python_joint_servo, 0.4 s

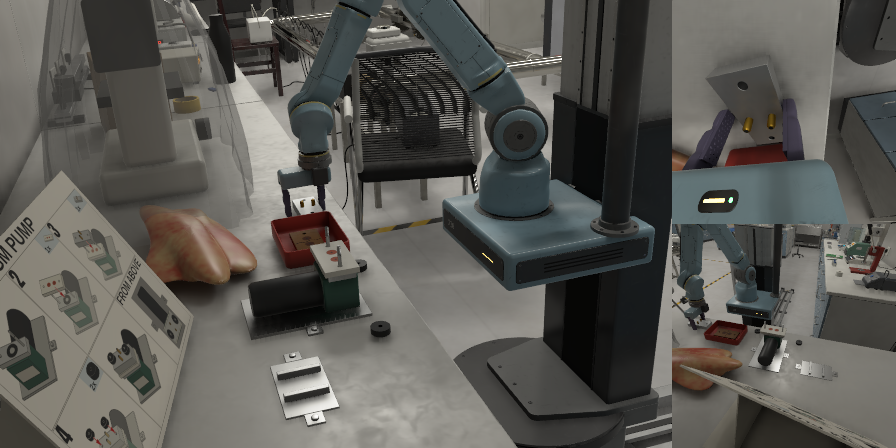R joints 19 30 12 122 -22 34 -96, 473 -68 16, 0 0 -100, -100 0 0, 60. Torso joints 398. Camera 754 1292 570, -21 -89 -40, -96 26 -8
arm.servo_j([0.335, 0.520, 0.218, 2.135, -0.376, 0.593, -1.674])
arm.gripper.move(0.060)
torso.move(0.398)

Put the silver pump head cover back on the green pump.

arm.servo_j([0.336, 0.520, 0.216, 2.135, -0.373, 0.593, -1.670])
arm.gripper.move(0.014)
